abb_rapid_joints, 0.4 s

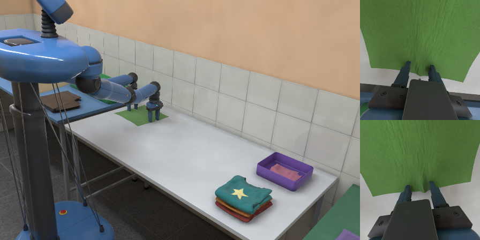R joints -16 57 33 0 -90 -68, 693 -35 13, 0 0 -100, 100 -9 0, 49. L joints -1 55 37 0 -91 -94, 715 201 13, 0 0 -100, -100 9 0, 49. Torso joints 561. Base. Camera -817 -1533 953, 70 59 -40, 66 -75 5
T_ROB_R: MoveAbsJ [-16.5,56.5,33.0,-0.2,-89.6,-68.5], vmax, fine, tool0;
T_ROB_R: g_MoveTo 49.0;
T_ROB_L: MoveAbsJ [-1.3,54.7,36.7,-0.2,-91.3,-94.1], vmax, fine, tool0;
T_ROB_L: g_MoveTo 48.5;
Set_torso [560.5];
Set_base [0.0,0.0,0.0];

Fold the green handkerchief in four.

T_ROB_R: MoveAbsJ [-16.7,57.6,30.2,-0.2,-87.8,-68.3], vmax, fine, tool0;
T_ROB_R: g_MoveTo 38.2;
T_ROB_L: MoveAbsJ [-1.1,55.2,34.9,-0.2,-90.0,-94.4], vmax, fine, tool0;
T_ROB_L: g_MoveTo 38.5;
